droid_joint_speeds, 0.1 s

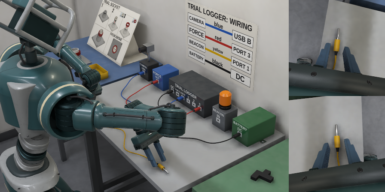R joints 87 43 -114 127 -116 103 167, 340 -261 27, 10 -53 -84, -98 -18 0, 34. L joints 84 53 -112 129 -118 105 169, 320 302 27, 2 55 -83, 100 -4 0, 30. Torso joints 405. Base. Camera -324 -1304 1006, 45 75 -49, 84 -54 -6

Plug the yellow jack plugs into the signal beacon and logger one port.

[-0.07, 0.05, -0.06, -0.04, -0.12, -0.07, -0.03, 0.69, -0.06, 0.01, -0.04, -0.06, -0.10, -0.07, -0.03, 0.73, 0.000, 0.000, 0.000, 0.00]
